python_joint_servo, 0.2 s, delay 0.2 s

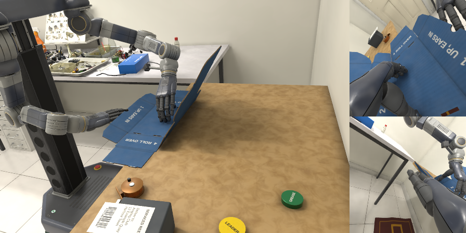R joints 22 -15 -9 107 60 -86 -82, 326 -60 713, 11 42 -90, 34 84 43, 30, tips 56 104 75, 27 144 97, 4 153 102, -18 145 98, -40 122 87. L joints 28 65 -81 68 91 -58 -59, 554 35 774, 14 -2 -99, -6 100 -3, 96, tips 15 14 122, 22 -105 124, 4 -106 125, -13 -107 122, -28 -105 102. Torso joints 484. Base. Camera 1007 -793 1246, -41 79 -46, 91 40 -12
right.servo_j([0.390, -0.262, -0.157, 1.862, 1.046, -1.500, -1.436])
right.gripper.move(0.030)
right.move_thumb(0.056, 0.104, 0.075)
right.move_index(0.027, 0.144, 0.097)
right.move_middle(0.004, 0.153, 0.102)
right.move_ring(-0.018, 0.145, 0.098)
right.move_little(-0.040, 0.122, 0.087)
left.servo_j([0.484, 1.143, -1.421, 1.187, 1.591, -1.020, -1.024])
left.gripper.move(0.096)
left.move_thumb(0.015, 0.014, 0.122)
left.move_index(0.022, -0.105, 0.124)
left.move_middle(0.004, -0.106, 0.125)
left.move_ring(-0.013, -0.107, 0.122)
left.move_little(-0.028, -0.105, 0.102)
torso.move(0.484)
base.move(0.000, 0.000, 0.000)

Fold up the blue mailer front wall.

right.servo_j([0.335, -0.039, -0.199, 1.924, 0.939, -1.567, -1.305])
right.move_index(0.027, 0.143, 0.097)
right.move_middle(0.004, 0.154, 0.102)
right.move_ring(-0.018, 0.145, 0.097)
right.move_little(-0.040, 0.123, 0.085)
left.servo_j([0.455, 1.143, -1.441, 1.149, 1.575, -1.027, -1.016])
left.move_thumb(0.016, 0.009, 0.124)
left.move_index(0.021, -0.104, 0.125)
left.move_middle(0.004, -0.108, 0.127)
left.move_ring(-0.013, -0.106, 0.122)
torso.move(0.483)
